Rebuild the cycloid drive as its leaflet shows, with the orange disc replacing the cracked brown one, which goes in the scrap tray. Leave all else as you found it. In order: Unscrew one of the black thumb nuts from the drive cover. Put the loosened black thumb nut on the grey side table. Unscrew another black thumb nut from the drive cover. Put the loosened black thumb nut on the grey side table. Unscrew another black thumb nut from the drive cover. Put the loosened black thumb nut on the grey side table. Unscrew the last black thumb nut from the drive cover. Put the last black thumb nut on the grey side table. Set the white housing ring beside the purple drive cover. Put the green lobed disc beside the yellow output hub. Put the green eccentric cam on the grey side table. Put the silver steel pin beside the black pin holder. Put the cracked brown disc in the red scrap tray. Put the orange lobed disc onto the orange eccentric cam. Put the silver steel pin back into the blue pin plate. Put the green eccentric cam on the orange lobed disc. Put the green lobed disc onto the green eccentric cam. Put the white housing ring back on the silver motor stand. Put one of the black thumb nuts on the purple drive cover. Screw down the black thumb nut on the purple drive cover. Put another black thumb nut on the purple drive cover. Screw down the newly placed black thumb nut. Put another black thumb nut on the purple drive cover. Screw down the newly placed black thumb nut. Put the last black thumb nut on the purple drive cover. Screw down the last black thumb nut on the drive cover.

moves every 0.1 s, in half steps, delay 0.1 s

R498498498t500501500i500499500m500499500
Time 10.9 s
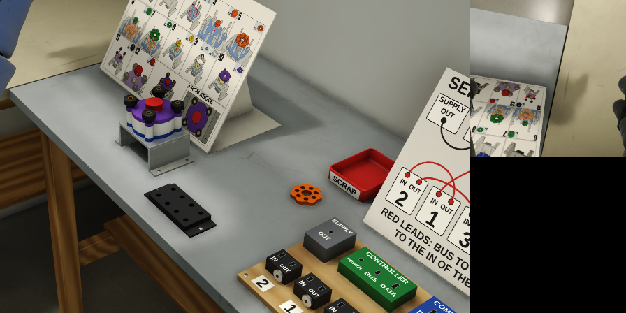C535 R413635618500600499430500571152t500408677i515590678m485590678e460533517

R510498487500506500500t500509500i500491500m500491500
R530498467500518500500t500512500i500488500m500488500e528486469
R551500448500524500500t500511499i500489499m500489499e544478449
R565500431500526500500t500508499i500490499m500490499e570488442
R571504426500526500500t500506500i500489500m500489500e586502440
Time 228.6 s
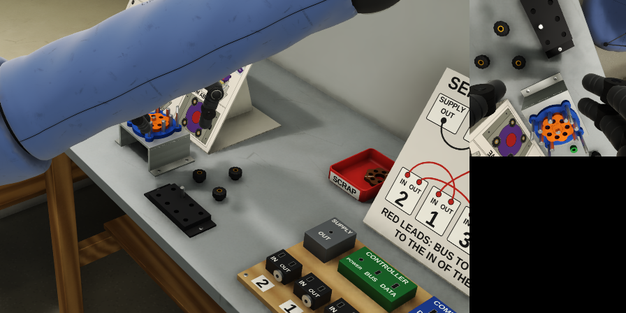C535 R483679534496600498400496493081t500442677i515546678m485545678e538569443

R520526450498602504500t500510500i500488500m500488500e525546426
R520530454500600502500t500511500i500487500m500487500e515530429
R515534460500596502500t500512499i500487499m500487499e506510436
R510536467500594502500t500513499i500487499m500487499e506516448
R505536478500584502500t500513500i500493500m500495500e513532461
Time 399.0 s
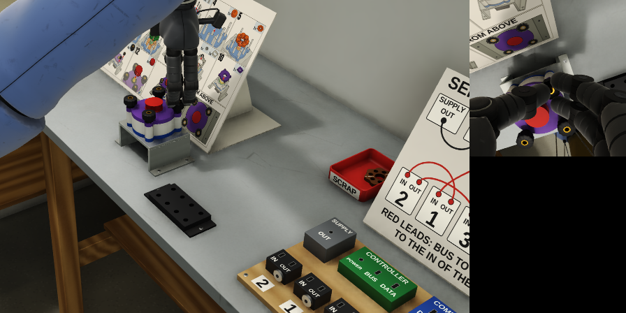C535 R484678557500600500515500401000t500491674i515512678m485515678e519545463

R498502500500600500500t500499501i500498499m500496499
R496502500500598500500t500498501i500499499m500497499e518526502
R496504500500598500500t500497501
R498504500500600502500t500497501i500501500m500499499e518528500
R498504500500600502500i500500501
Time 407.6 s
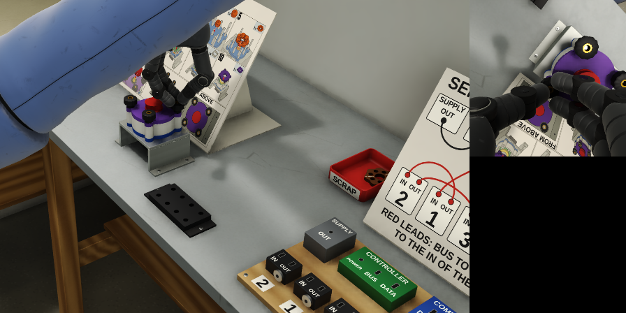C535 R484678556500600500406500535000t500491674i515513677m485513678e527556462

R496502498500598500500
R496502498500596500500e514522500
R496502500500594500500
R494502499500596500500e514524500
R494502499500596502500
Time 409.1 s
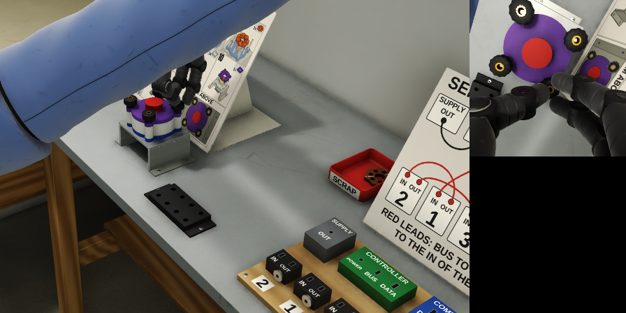C535 R483678556500600500548500588000t500491674i515513677m485513678e531564463

R498496498500436500500t500489503i500506501m500505501e485468494
R498496498500418500500t500489503m500506501
R500498500500410500500t500496501m500503500e495486495
R502500500500408500500i500501500m500501500
R500496502502408498500e492486497
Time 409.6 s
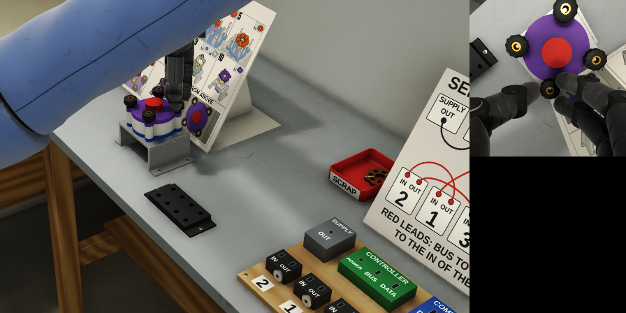C535 R484678556500600500492500600017t500479677i515519678m485519678e527557462

R500496500502412498500e500500496
R498496500500412500500
R500500502500410500500
R500498504500408498500e490486503
R498498504500406498500
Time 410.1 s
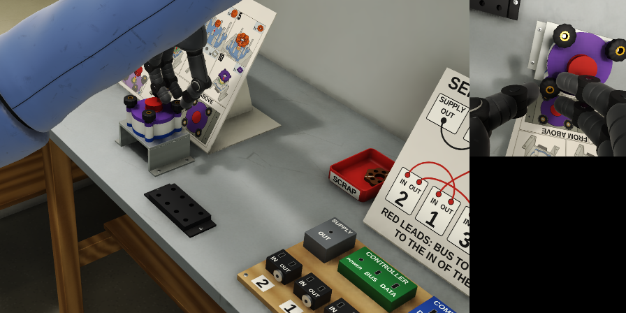C535 R484678556500600500419499559017t500479677i515519678m485519678e526555461

R498496502500406498500e488484503
R498496502500406500500
R496496502500406500500e488484503
R496498503500406500500
R496498503500406498500e485482504
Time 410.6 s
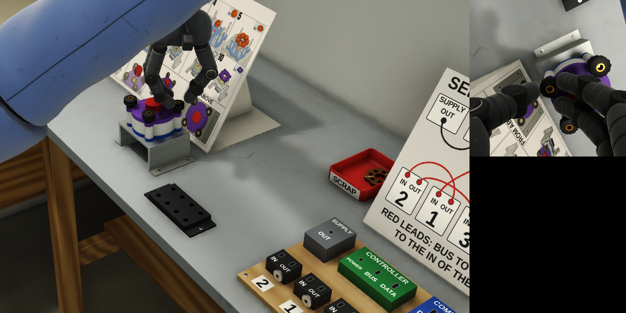C535 R484678557499600500403500474017t500479677i515519678m485519678e522549462

R498498502500406498500
R496498502500404500500e486482502
R496498502500402500500
R494496501500402498500e483480504
R494496499500402498500
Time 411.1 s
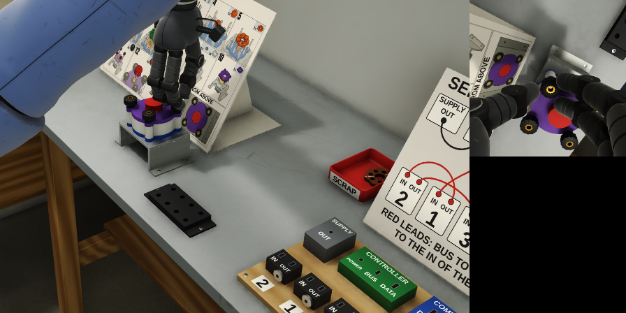C535 R484678557500600500462500408017t500479677i515519678m485519678e517544463

R494496499500402500500e484480502
R494498499500402500500
R494498499500402500500e482480502
R494498499500402500500
R496498498500402500500e482480502
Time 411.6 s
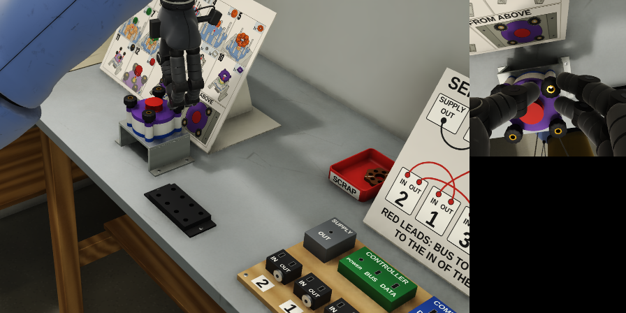C535 R483678557500600500551500414017t500479677i515519678m485519678e511537465

R496498498500400500500
R496496498500400500500
R496498498500402500500e480482502
R498498498502402500500
R496496498500402500500e478480501
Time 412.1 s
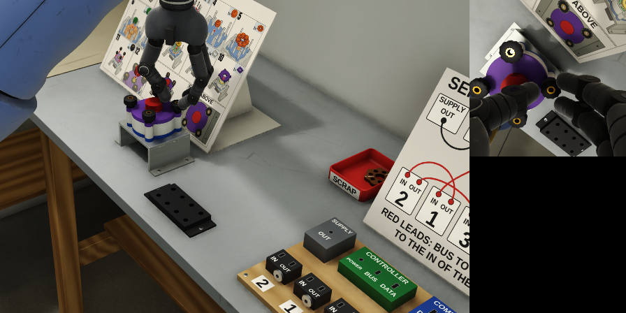C535 R483678557500600499600500491017t500479677i515519678m485519678e505531465

R498498496500406498500t500502500i500498500m500498500
R498498498500438498500t500505500i500496500m500495500
R498502500500480500500t500505500i500496500e516512500
R498502502500502500500t500501500i500500501m500499500e531524498
R498502500500510500500t500504498i500497499m500496499e531526498
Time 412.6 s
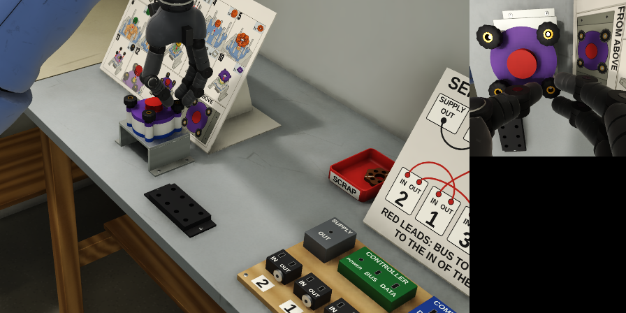C535 R483678556500600500585500553010t500483677i515516678m485515678e502528465

R496500502500538500500t500505498i500496499
R496500502500574500500
R496500503500594500500
R496500503500600500500e526526499
R498500502500600500500t500503499i500498499m500495498
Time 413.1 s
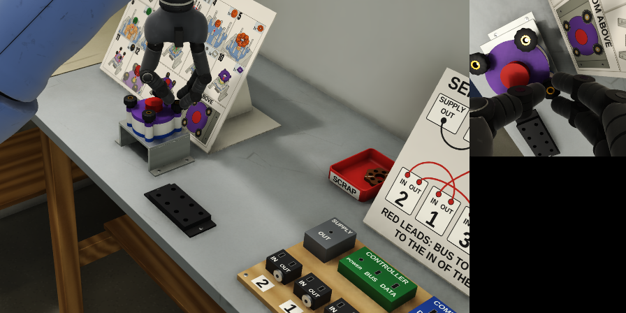C535 R483678556500600500600500508005t500487675i515513678m485515678e509534465

R498500502500598500500t500504499i500497499m500494498e524526499
R498502502500598500500i500496499m500494498
R498502502500598500500t500505498i500496498m500493498e524528499
R498502502500600502500i500495498
R498502502500600500500t500505498m500492497e522526499
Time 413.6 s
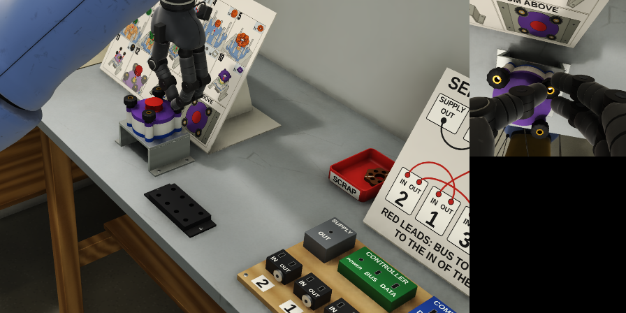C535 R483678557500600500567500426003t500488675i515513677m485515678e514540464

R498502502500598500500t500504499i500494498
R498502502500598500500t500504499m500492497e522526499
R498502502500600500500t500505498i500493497m500491496
R498502502500600500500m500490496e520526498
R498502500500598500500m500491497
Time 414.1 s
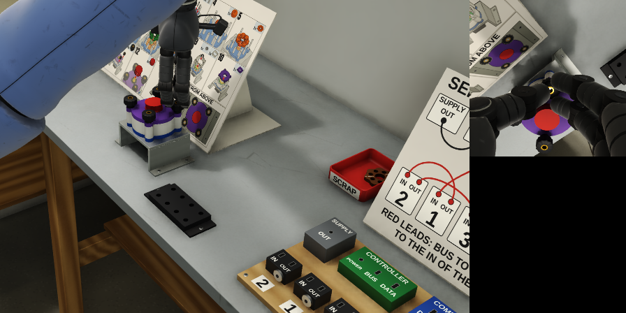C535 R484678557500600500481500402000t500491674i515513677m485514678e519546463

R498502500500598500500t500504498
R498502500500600502500i500494498e521526496
R498502500500600502500m500492497
R498502500500598500500i500494497
R498502500500598500500e516524498
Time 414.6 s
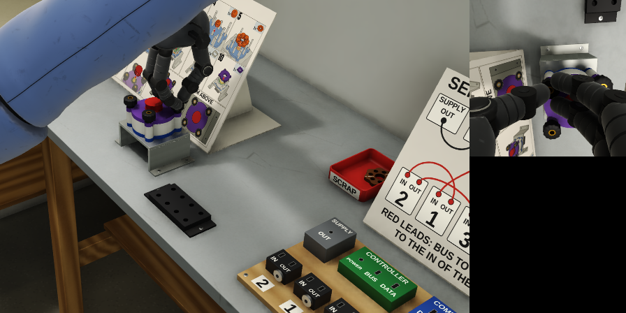C535 R484678556499600500410500456000t500491674i515512677m485514678e524552462

R498502500500600500500
R498502500500598500500t500506498i500493497m500490496e514522500
R498502500500594500500i500492497e504506498
R496502500500590500500
R496502500500590500500e510516497
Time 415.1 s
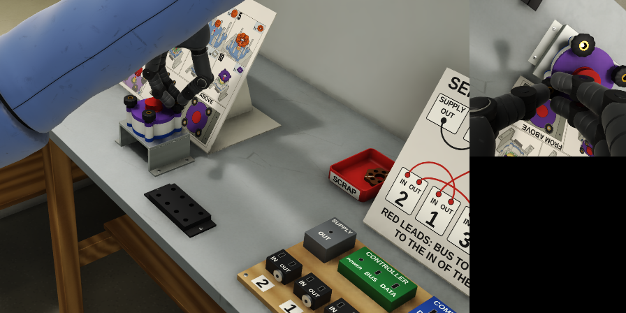C535 R484678556500600500409500543000t500491674i515512677m485514678e526555462

R498502500500592500500i500493497m500491496
R496502498500594500500t500505498i500495498m500492497e514522498
R496502500502596500500t500504499m500493497
R496502500500596500500t500503499i500496498e516524498
R496502500500594502500t500502499m500494497
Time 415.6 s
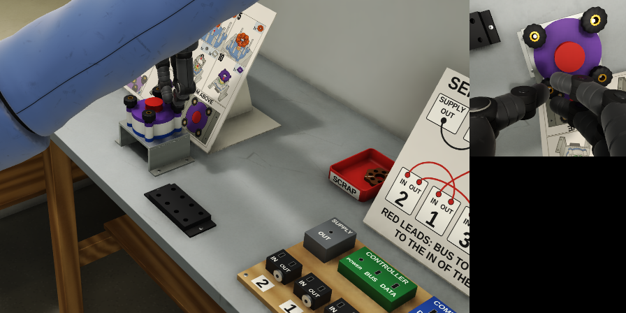C535 R484678556500600500473500596000t500491674i515512677m485513678e529559462

R496502500500594500500i500497498e512520499
R496502500500590500500t500501500m500495498
R496502500500556500500t500503499i500495498m500493497
R496502500500520500500t500506497i500493497m500490496
hold
